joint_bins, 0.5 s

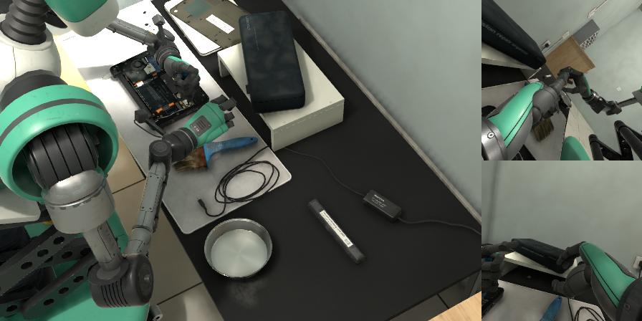R joints 29 23 -55 105 111 36 -69, 534 52 146, 57 48 -67, 79 -7 61, 32, tips 15 23 125, 24 70 125, 6 70 125, -10 40 66, -21 39 59. L joints 65 39 -76 45 -12 90 135, 469 169 131, -67 -74 5, -74 67 -2, 0, tips 67 -95 80, 23 -42 60, 5 -41 60, -12 -35 48, -29 -44 57. Torso joints 7. Camera 126 -988 1412, 24 56 -79, 88 -47 -6

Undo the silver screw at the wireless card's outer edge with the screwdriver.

128 128 128 128 129 128 128 84 128 128 128 128 128 128 128 128 128 128 128 128 128 128 128 110 145 141 161 146 90 122 0 128 128 128 128 128 128 128 128 128 128 128 128 128 128 128 128
